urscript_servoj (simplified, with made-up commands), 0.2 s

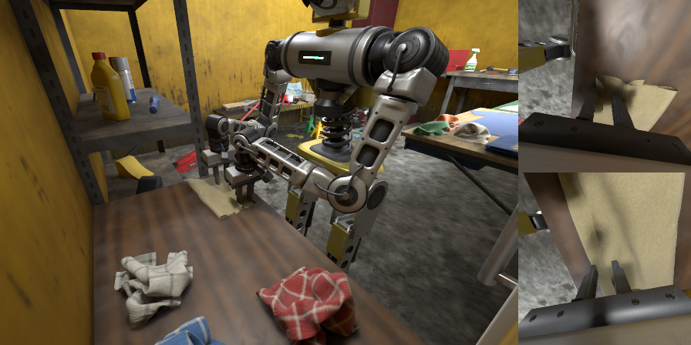R joints -4 22 -15 122 19 -112 113, 301 -229 834, 0 -5 -100, 100 2 -1, 26. L joints 22 1 -60 100 25 -100 -22, 292 -76 835, 0 -17 -99, 100 3 -1, 26. Torso joints 484. Base. Camera 590 516 1269, -46 -76 -46, -85 52 -2
right: servoj([-0.0753, 0.3845, -0.2537, 2.1265, 0.3281, -1.9496, 1.9668])
right: rq_move(194)
left: servoj([0.3781, 0.0168, -1.0527, 1.7390, 0.4279, -1.7421, -0.3842])
left: rq_move(194)
set_torso([0.484])
set_base([0.000, 0.000, 0.0000])

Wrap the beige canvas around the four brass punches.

right: servoj([-0.0748, 0.3856, -0.2524, 2.1196, 0.3288, -1.9434, 1.9639])
right: rq_move(203)
left: servoj([0.3779, 0.0176, -1.0530, 1.7303, 0.4275, -1.7333, -0.3878])
left: rq_move(203)
set_base([0.000, 0.000, 0.0003])
